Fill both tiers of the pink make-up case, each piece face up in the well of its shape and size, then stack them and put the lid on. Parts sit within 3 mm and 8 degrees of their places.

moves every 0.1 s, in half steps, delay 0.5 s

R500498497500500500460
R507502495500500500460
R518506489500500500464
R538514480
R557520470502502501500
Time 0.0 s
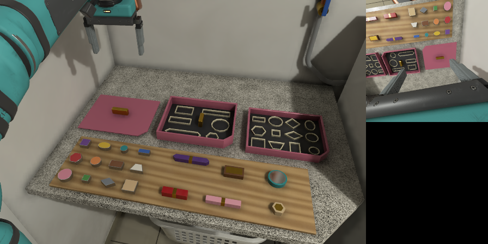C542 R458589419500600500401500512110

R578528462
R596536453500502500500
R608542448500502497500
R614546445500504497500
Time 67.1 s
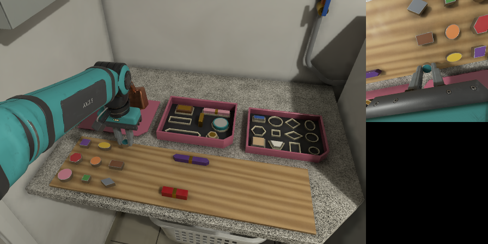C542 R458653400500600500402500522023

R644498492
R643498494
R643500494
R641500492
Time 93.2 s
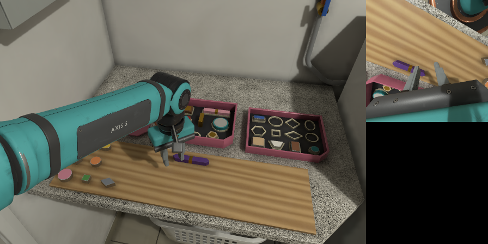C542 R486652378501600500411501454036

R389506476500476503500
R412510482499480502500
R440516487499486502500
R464516493500492503500
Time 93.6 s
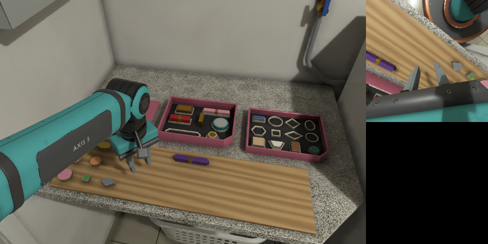C542 R463652373501600500420501441036

R484510497500496503500
hold
hold
hold
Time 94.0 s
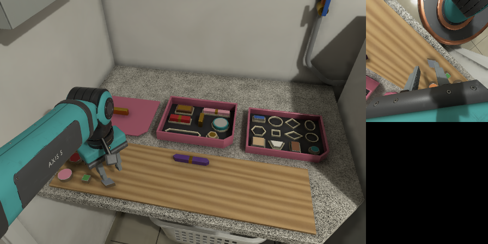C542 R448653370501600500427501432036

hold
hold
R500500500
hold
hold
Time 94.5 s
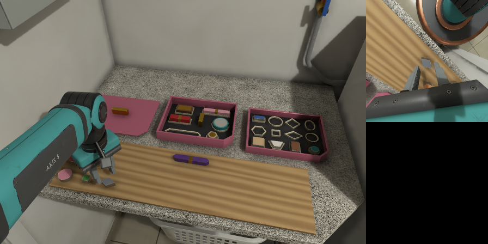C542 R445655369500600500429500430036

R500514500
R500528500500502500500
R500536500
R500532500
R500522500
R500514500
hold
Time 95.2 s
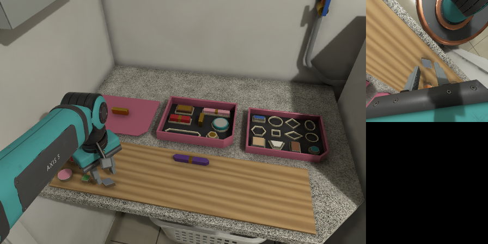C542 R445658370500600500429500430036

hold
hold
R500498497500500500479
hold
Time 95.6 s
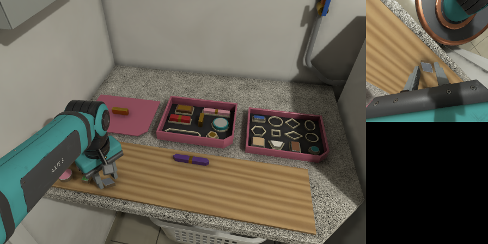C542 R445662370500600500428500430036

hold
hold
R500490500
R500474500500500500492
R509456502
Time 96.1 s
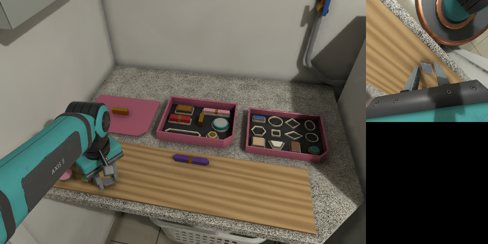C542 R445663370500600500428500430023

R524442505
R554440514
R588452526
R617468535
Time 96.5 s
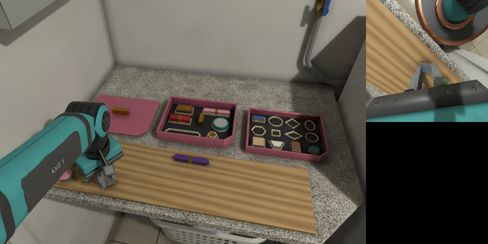C542 R445661370500600500428500430023

R635486540
R640494539
R642498541
R640500539
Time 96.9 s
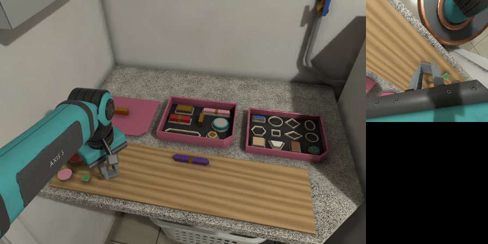C542 R453652372499600500428499430023

R642500541
R642500541
R640500539500498497500
R640500539
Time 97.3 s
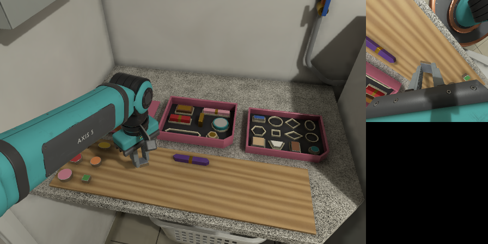C542 R475650379499600500428499430023

R639500541
R639500541
R639500541
R639500541
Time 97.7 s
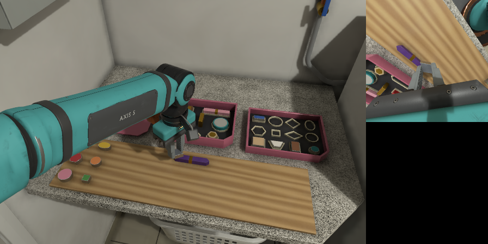C542 R499650386499600500428499430023

R639500541
R639500541
R638500540501500498500
R636498541
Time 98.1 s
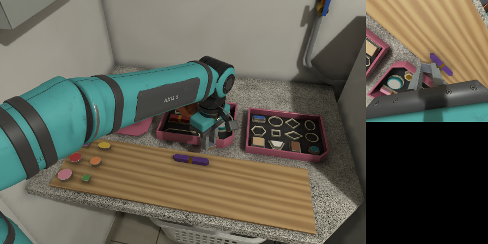C542 R523650393499600500429499430023

R638498540
R636498541
R638500540
R626506538
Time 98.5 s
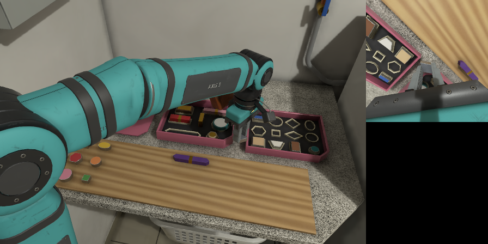C542 R544650399499600500429499430023

R612514533
R584522525
R554526514
R526522507
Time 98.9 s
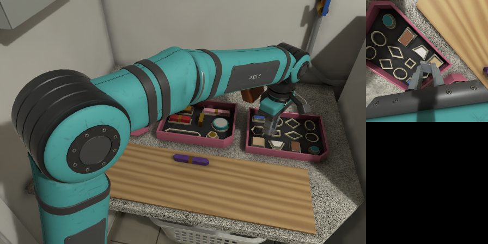C542 R571651407499600500429499430023

R509512502
hold
hold
hold
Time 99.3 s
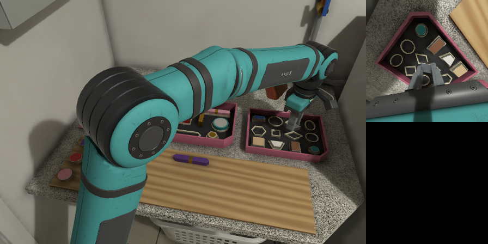C542 R587654412499600500429499430023

hold
hold
R497496497
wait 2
R496506499
R496518499
R497524500
R497522500
R498516499
